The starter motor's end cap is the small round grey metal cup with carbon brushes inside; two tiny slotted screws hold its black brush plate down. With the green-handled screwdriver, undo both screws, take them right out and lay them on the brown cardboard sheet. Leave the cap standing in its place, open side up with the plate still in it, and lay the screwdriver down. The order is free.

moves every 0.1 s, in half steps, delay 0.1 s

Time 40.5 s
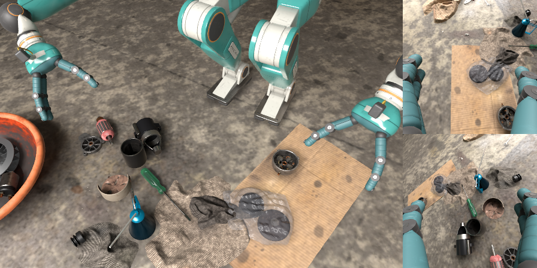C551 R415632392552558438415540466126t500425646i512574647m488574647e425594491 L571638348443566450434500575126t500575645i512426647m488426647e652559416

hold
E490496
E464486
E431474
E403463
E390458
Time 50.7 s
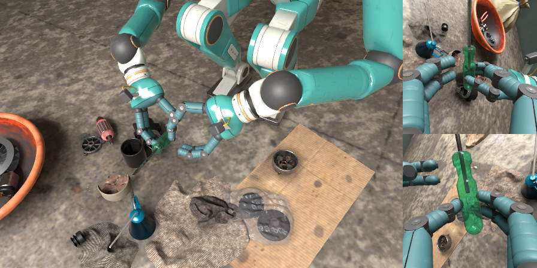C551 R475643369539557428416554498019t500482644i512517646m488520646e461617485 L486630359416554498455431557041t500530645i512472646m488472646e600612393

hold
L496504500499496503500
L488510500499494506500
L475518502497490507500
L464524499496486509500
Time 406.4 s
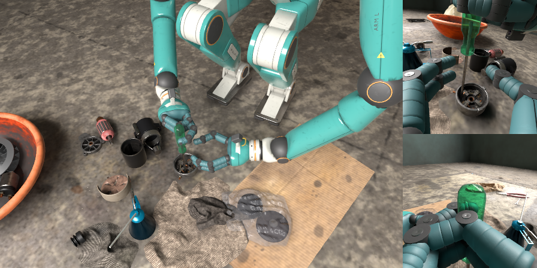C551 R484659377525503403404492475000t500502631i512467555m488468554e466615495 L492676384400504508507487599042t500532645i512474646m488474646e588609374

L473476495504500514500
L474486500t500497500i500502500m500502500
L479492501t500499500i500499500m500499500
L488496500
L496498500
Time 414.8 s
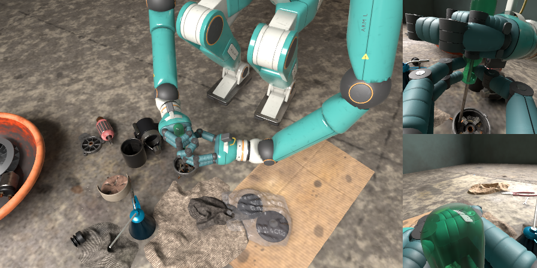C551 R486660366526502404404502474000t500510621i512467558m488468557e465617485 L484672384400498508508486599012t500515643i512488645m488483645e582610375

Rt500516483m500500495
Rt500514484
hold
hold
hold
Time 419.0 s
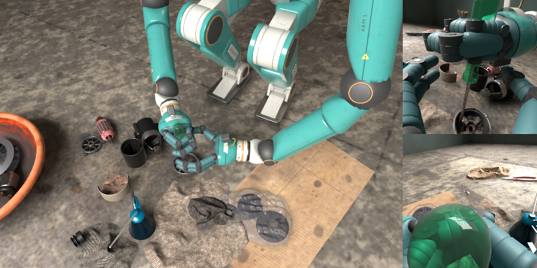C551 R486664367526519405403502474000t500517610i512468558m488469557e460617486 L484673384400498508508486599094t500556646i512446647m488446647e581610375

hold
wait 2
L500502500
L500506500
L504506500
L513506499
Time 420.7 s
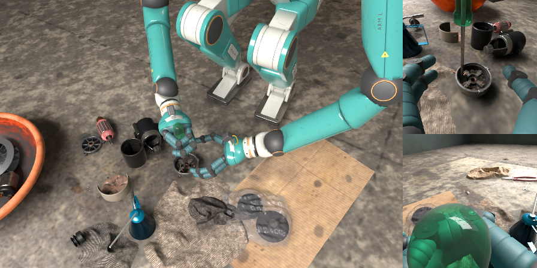C551 R486664367526519405403502474000t500517610i512468558m488469557e460617486 L492691389409541506506498600096t500557646i512445647m488445647e592609377

L486544509492502479500
L484536505
L485530502500500496500
L487524501
L490516499
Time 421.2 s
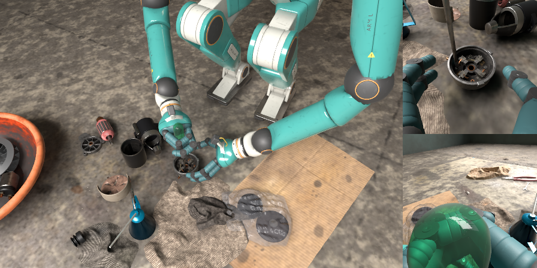C551 R486664367526519405403502474000t500517610i512468558m488469557e461617486 L488701390414550506507500600096t500557646i512445647m488445647e584612380

hold
hold
hold
hold
L492504503500502500500
L485510502500506500500
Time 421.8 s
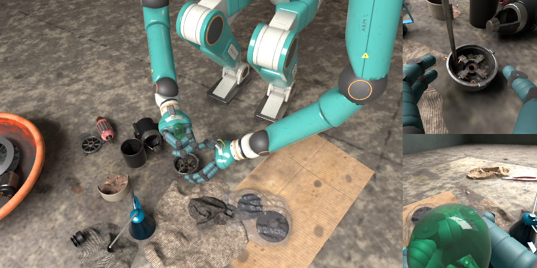C551 R486664367526519405403502474000t500517610i512468558m488469557e460617486 L488702390414551506507500600096t500557646i512445647m488445647e582613380

L479512504500508500500
L477514505500510500500
L477512505500510500500
L482510502
L489506502500504500500
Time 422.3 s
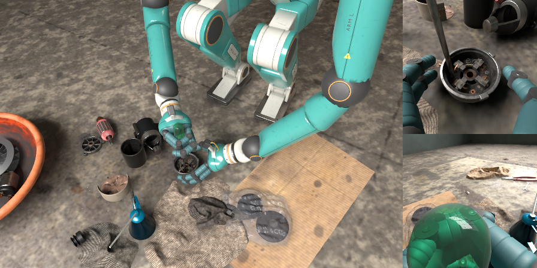C551 R486664367526519405403502474000t500517610i512468558m488469557e461617486 L483705391414550512515500599096t500557646i512445647m488445647e571612379

hold
hold
hold
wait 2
Lt500493500i500506500m500506500
Lt500486500i500512500m500512500
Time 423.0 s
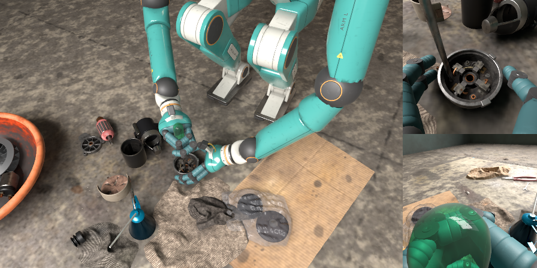C551 R486664367526519405403502474000t500517610i512468558m488469557e461617486 L482706391415550514516500599089t500553646i512448647m488448647e569612378

Lt500488500i500512500m500512500
Li500512500m500512500
Lt500505500i500501500m500502500
Lt500491500i500508500m500511500
Lt500476497i500517498m500520498
Lt500468494i500523496m500526497
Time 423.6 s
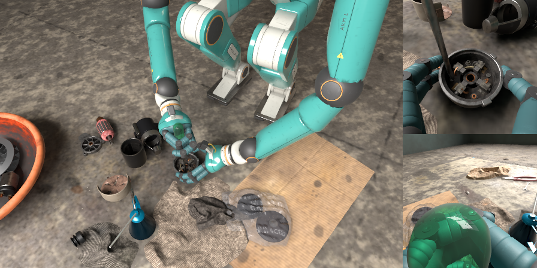C551 R486664367526519405403502474000t500517610i512468558m488469557e461617486 L482706391415550513516500599073t500547646i512457647m488456646e570612378

Li500523496m500523497
L500500500500500500500t500465492i500529494m500529495
Lt500466492
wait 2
R500508504506500501500
R502514506514500503500
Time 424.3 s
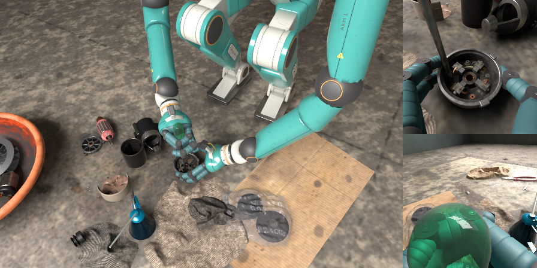C551 R486664367526521406403502474000t500517610i512468558m488469557e460616487 L482706392415551513516500599071t500545645i512457647m488456646e570612379

R503516508515500505500
R503516508514500503500
R500514507511500502500
hold
R498510508t500509491
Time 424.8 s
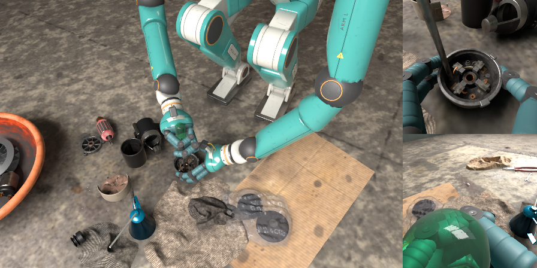C551 R487666367525529408403502474000t500518610i512468558m488469558e457616487 L482706392415551513516500599071t500545645i512458647m488456646e570612379

hold
hold
R497514507
R497516507
R496520509
R496522509
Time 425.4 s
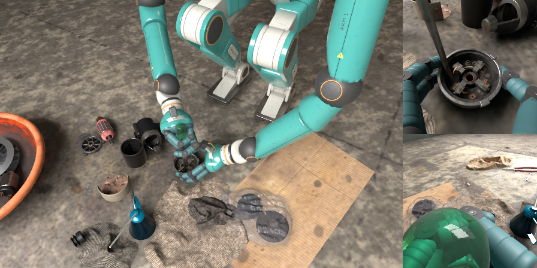C551 R487666367525529408403503474000t500518610i512468558m488469557e457616486 L482706392415551513516500599071t500545645i512458647m488456646e570612379

hold
R496520509504500502500
hold
hold
R498520511503494501500
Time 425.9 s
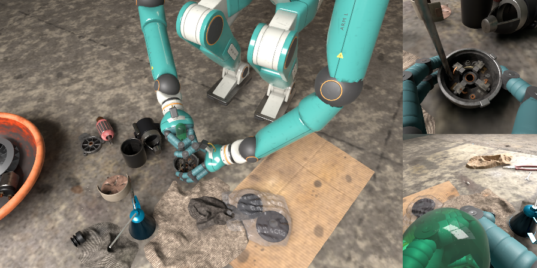C551 R487666367526530408403502474000t500518610i512468558m488469558e457616486 L482706392415550513516500599071t500545645i512458647m488456646e570612379

R500520512503488501500
R502520511501486502500
R503520512501486502500
R499520513502490499500
hold
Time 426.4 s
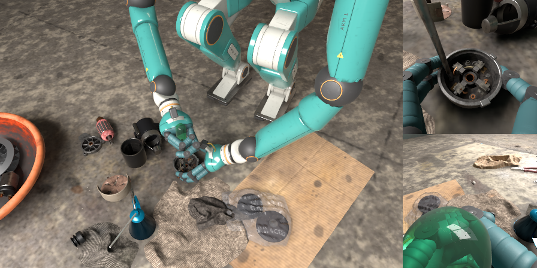C551 R489666367534530411406502465000t500518610i512468558m488469558e449614483 L482706392415550513515500599071t500545645i512458647m488457646e570613379

hold
hold
R499522513503492501500
R501524516504486502500
R502524518506484501500
R501526521506486501500
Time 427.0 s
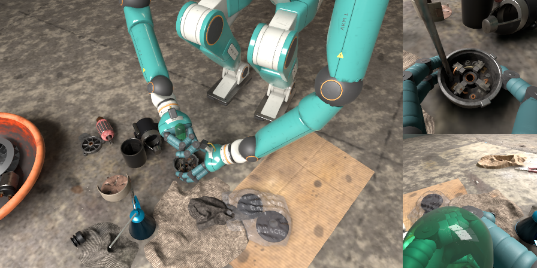C551 R489667368539531413408501460000t500518609i512468558m488469558e443613480 L482706392415550512515500599071t500545645i512458647m488457646e570613379

R497526518504490500500
hold
hold
hold
R497524518504490500500
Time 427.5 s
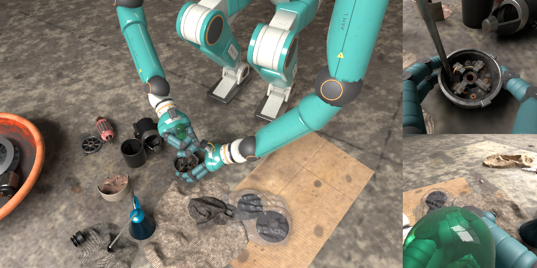C551 R490667368542531415410501456000t500518609i512468558m488469558e441612479 L481706392414550512514500599071t500546645i512458647m488457646e570613379

R500524519502484499500
R501524521501484497500
R501524521502484496500
hold
hold
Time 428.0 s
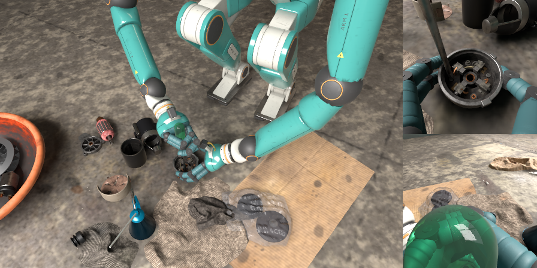C551 R491666369550529419415501447000t500518609i512468558m488469558e436610476 L481706392414550512514500599071t500546645i512458647m488457646e570613380

hold
hold
R500524519503490498500
R503522519502484496500
R503522519504482495500
R501522521504482495500
